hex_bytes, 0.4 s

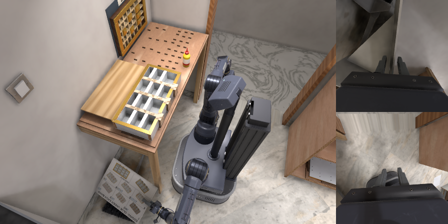R 428 1261 1113, 34 94 -6, 85 -33 -40, 31. L -195 1714 393, -83 -5 55, -24 -86 -44, 31. Base. Camera 1879, -1 83 56, 100 2 0

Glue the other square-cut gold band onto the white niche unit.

800800800800800800B7B7FF80487F800800800B87800800800
